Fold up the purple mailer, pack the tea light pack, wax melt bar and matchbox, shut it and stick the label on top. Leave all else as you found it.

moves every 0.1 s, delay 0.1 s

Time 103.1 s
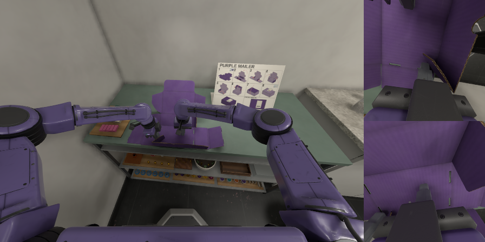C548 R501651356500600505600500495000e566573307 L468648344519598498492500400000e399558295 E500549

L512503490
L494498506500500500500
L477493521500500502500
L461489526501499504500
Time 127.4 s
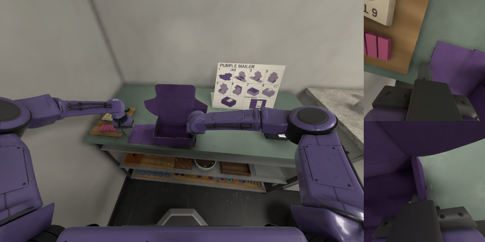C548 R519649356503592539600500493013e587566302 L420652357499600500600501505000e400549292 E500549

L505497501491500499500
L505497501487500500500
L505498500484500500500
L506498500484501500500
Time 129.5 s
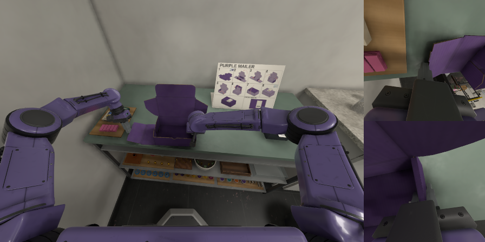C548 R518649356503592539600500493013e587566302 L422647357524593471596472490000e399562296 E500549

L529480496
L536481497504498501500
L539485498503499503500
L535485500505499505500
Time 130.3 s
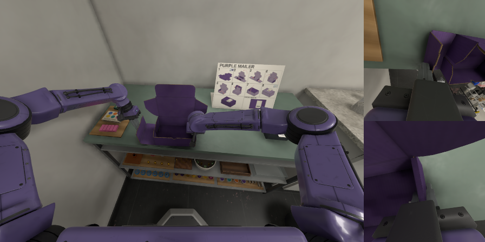C548 R518650357503592539600500493013e586566302 L441635356520597486598479495000e402546293 E500549

L529481500507499512536
L529483499509500513500
L532488500510500512530
L534495500510500509500
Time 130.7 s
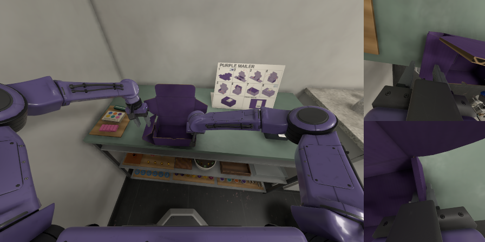C548 R518649357503592539600500493013e586566302 L451628355506600496600494495062e411537292 E500549

L535503500508500504506
L534511499505500501500
L531516500e519503509
L524516500e515506510
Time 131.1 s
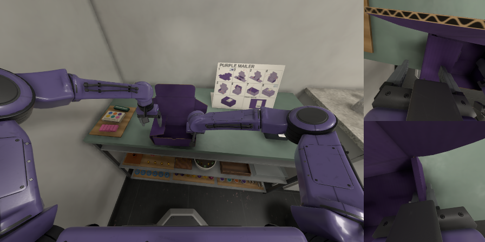C548 R518649357503592539600500493013e586566302 L461628355500600505600500494080e418534292 E500549

L516514501500500500496e510506508
L508517503503500500500e507505505
L502521505506500500500
L493523509510500499500
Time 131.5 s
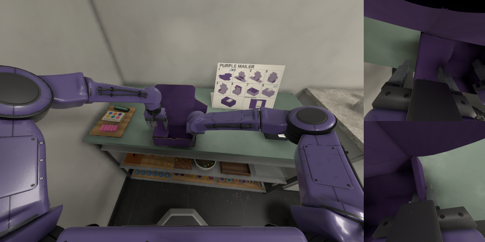C548 R518650357503592539600500493013e586566302 L468634354500600507600500495075e423536295 E500549

L487521512514500499500
L486521515517500499500
L491521515519500499494
L494521516520500499500
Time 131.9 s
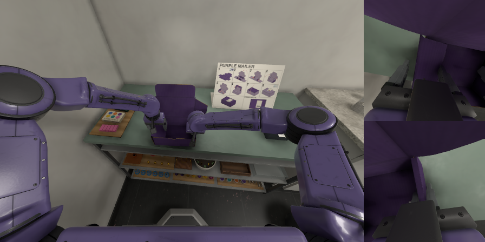C548 R518649357503592539600500492013e586566302 L465641358501597522600500495076e424534295 E500549

L496519515519500499500e542488497
L497513510514501499500e537491497
hold
L499502503
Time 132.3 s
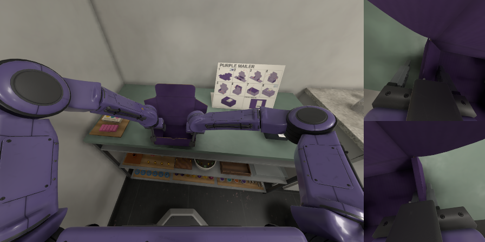C548 R518649357503592539600500492013e586566302 L464646361502592540600500495070e434532294 E500549

L499501502500500501475
hold
hold
hold
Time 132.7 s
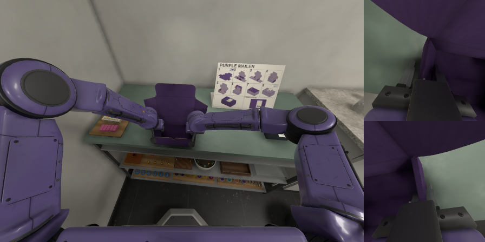C548 R518649356502592539600501492013e586566302 L464646362503591542600500494046e436531294 E500549

hold
L498500502500499500482
hold
hold
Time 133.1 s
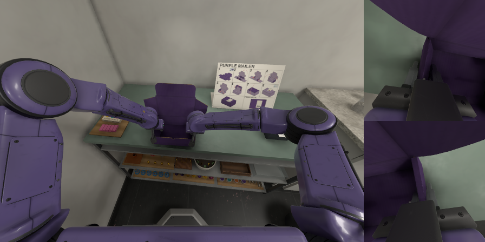C548 R517649357502592540600501492013e586566302 L465646362503591542600499494028e436531294 E500549

hold
L497500502500500501472
hold
hold
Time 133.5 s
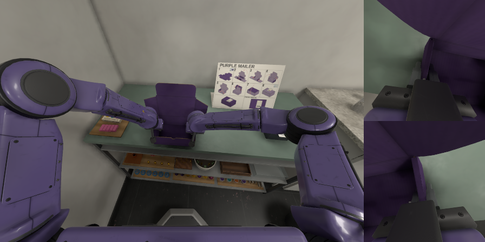C548 R518649357502592540600501492013e587566302 L464646362503591542600500494014e436531294 E500549

L502500501
hold
hold
L500505501500499501508
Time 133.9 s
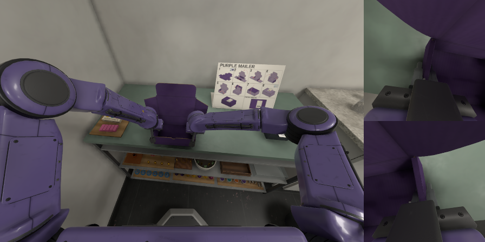C548 R518649357502592540600501492013e587566302 L463646362502591542600501494013e436531294 E500549

L498510501500499503500
L497514501
L497516501500499503508
L497518501
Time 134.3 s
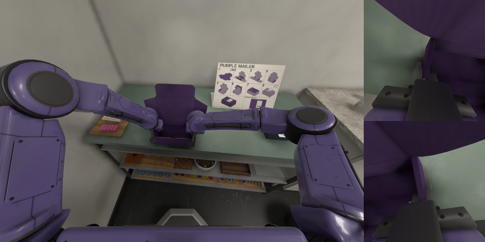C548 R518649357503592539600500492013e586566302 L463648362501591542600502494015e437532295 E500549

L496520501500499502508
L496520502
L497519503
L498517503503500500508
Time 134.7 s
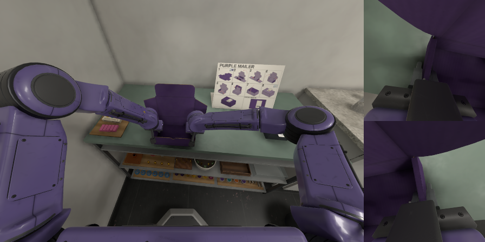C548 R517649357503592539600500492013e585566303 L462650362499592539600503494016e435534296 E500549

hold
hold
L497516504
L497516504505500501500
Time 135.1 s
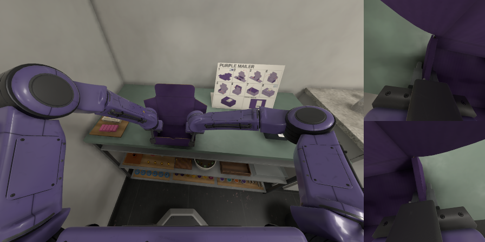C548 R517649357503592539600500492013e585566303 L462650362500592538600502494015e434534296 E500549

hold
hold
hold
hold
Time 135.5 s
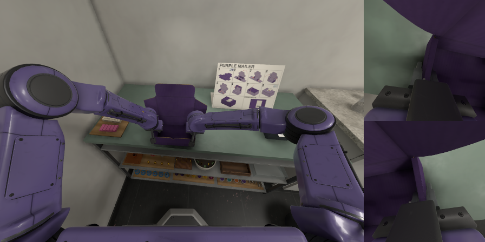C548 R518649357503592539600500492013e586566303 L463650362502592538600500495015e433534296 E500549

R502504508504498500500 L498508505505501502490
R502502513503497500500 L501501506505501501500
R502501514 L503499506505500500493
L504499506505500499517
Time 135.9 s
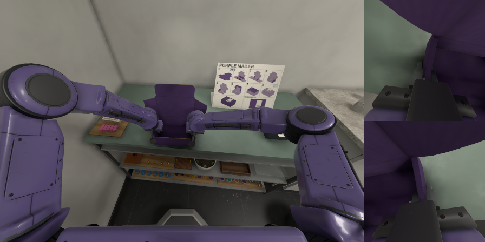C548 R518649358502592540600500494013e586566302 L463649361502592538600500495013e434534296 E500549

R502502507
R502502505503501500500 L502499502
L501485494
L499468486502500500505e493473479
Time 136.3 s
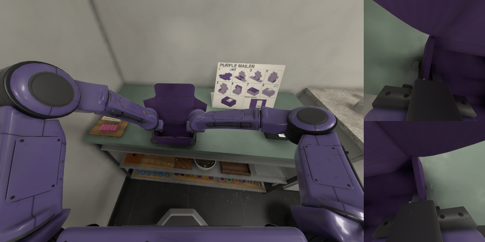C548 R518649359501592540600500496013e586566302 L464649362502591541600500495030e436532295 E500549

R501502503 L499453479501500500500
R502501501 L496448475499500500515
R507496496502498499500 L487452472494500501500
R514492492501497500500 L476459470488499501519
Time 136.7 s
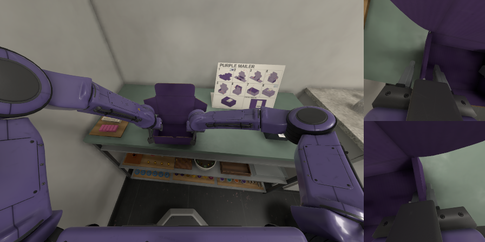C548 R518649359502591541600501495013e587566302 L463634354502591542600500495050e428521283 E500549

R516492490501496500500 L465467467481498501500
R513494491500497500500e518499491 L458472464477498500519e436508477
R507498494 L455475463475498500500e445511478
L455478465475498500506e457511480
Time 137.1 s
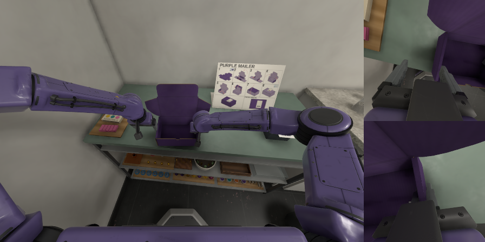C548 R523647356500591542600500499013e593565298 L451622344501597523600500497088e407521274 E500549

L464482472479499500500
L475487481485499500500
L487493489491500500500
hold
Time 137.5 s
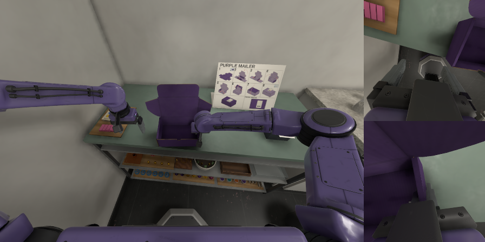C548 R524646355501591542600500499013e593565298 L440616335500600502600500499094e400523270 E500549

hold
R500500499
hold
hold
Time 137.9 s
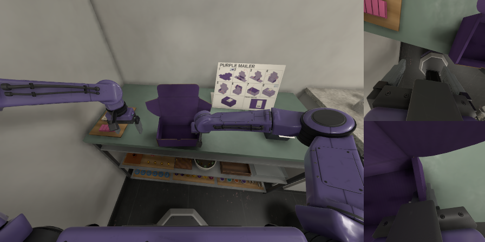C548 R524647355500591542600500499013e593565298 L439616334500600500600500499094e400523270 E500549

hold
hold
R501499500 L500499499
L500499498
hold
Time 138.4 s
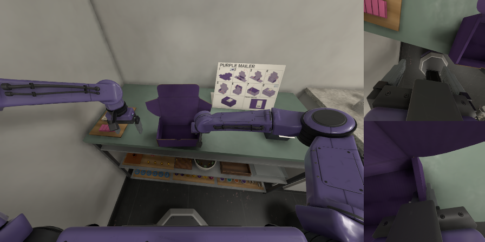C548 R524646355500591542600500499013e593565298 L439616334500600500600500499094e400523270 E500549

hold
hold
hold
B504500497
B516500488
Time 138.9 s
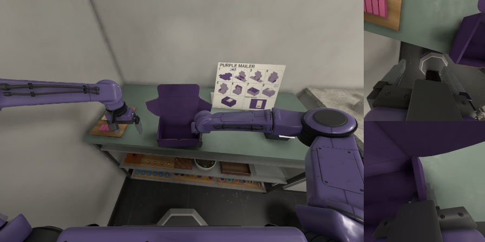C548 R524646355500591542600500499013e594565298 L439616334500600500600500499094e400523270 E500549

B532499476
L501502505 B546499465
R502505505 L502503507 B554498460
R502503503 B556498459
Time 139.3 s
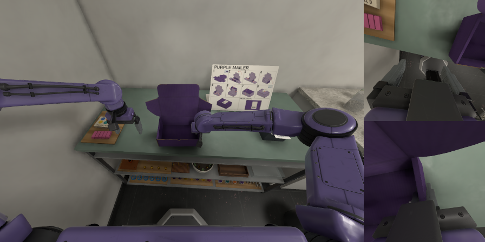C548 R524646356501591542600500499013e595565300 L439616334500600500600500499094e401523275 E500549

B550498463
B538499473
B521500485
R498497496
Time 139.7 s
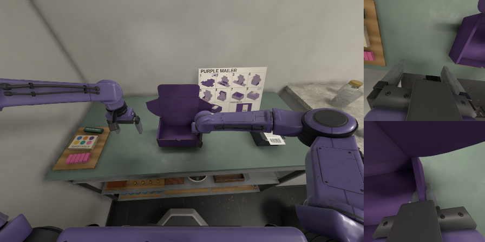C549 R524647355500591541600500499013e594565297 L439616333500600499600500499094e400523269 E500549

L498498495501500500500
R498497497
hold
hold
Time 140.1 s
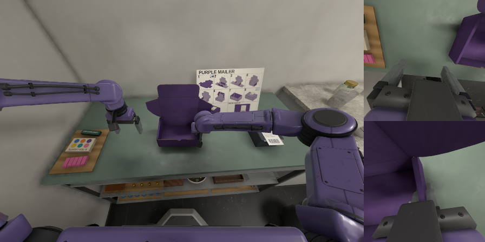C548 R524646356501591542600500499013e594565299 L439615334500600500600500499094e400523270 E500549

hold
hold
hold
hold
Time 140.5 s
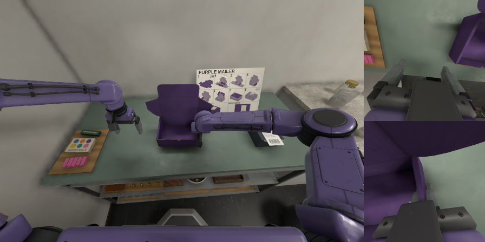C548 R524646355500591542600500499013e593565298 L439616334500600500600500499094e400523269 E500549

hold
R500501500 L497501501500498500500
R500503498 L483503500500490500500
R499506495 L465506499500480500500
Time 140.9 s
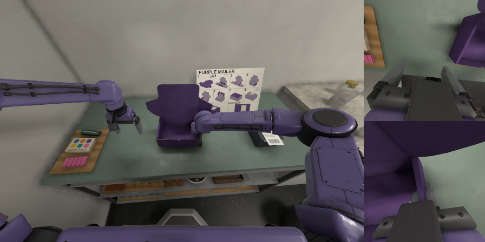C548 R524647355500591542600500499013e593565298 L438616334500600500600500500094e400523269 E500549

R499506494 L452508498500472500500
R498505496 L446509498500469500500e486502486
R499504498 L446510499500468500500e487503487
R500504499 L446510499500468500500e488504489
